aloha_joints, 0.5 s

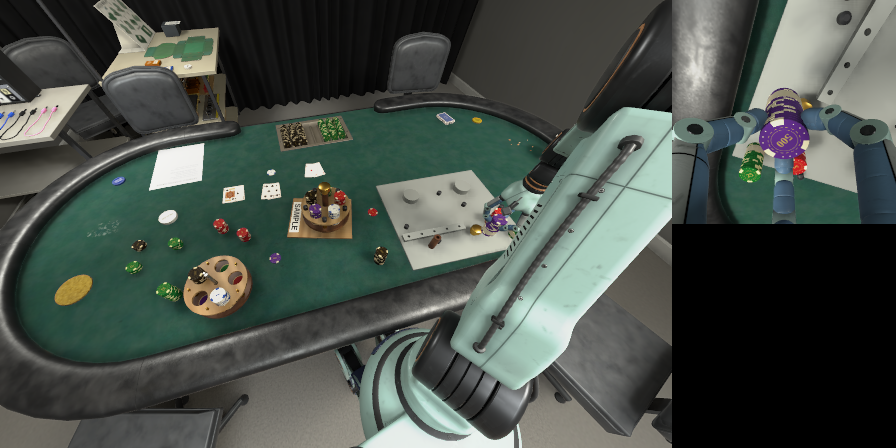R joints 66 25 107 12 45 -55, 176 -435 922, 0 0 -100, 94 -34 0, 33, tips 0 -24 145, 21 13 146, -22 13 146. Torso joints 241. Base. Camera 39 179 1477, 51 -25 -83, -44 -90 0
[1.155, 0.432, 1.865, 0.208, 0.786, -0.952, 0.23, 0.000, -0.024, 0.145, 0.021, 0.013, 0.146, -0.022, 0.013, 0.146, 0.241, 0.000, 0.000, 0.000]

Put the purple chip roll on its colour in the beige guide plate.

[0.963, 0.205, 2.171, 0.214, 0.683, -1.069, 0.13, 0.000, 0.004, 0.130, -0.014, -0.008, 0.118, 0.014, -0.007, 0.119, 0.241, 0.000, 0.000, 0.000]
